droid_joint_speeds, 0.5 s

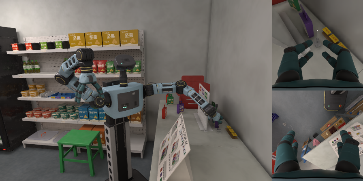R joints 19 138 11 98 -37 111 104, 303 -365 462, 0 0 -100, 0 100 0, 112, tips 19 -66 131, 19 66 131, -19 66 131, -19 -66 131. L joints 102 51 -126 70 -119 90 30, 522 564 124, -9 76 -65, 99 13 0, 25, tips 19 21 131, 19 -20 131, -19 -20 131, -19 21 131. Torso joints 703. Base. Camera 1112 -642 701, -79 56 -25, 59 81 -4

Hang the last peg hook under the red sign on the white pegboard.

[0.00, 0.00, 0.00, 0.00, 0.00, 0.00, 0.00, 0.00, 0.000, 0.000, 0.000, 0.000, 0.000, 0.000, 0.000, 0.000, 0.000, 0.000, 0.000, 0.000, -0.37, -0.02, 0.11, -0.49, -0.05, -0.33, -0.14, 0.78, 0.000, 0.000, 0.000, 0.000, 0.000, 0.000, 0.000, 0.000, 0.000, 0.000, 0.000, 0.000, 0.000, 0.000, 0.000, 0.000]
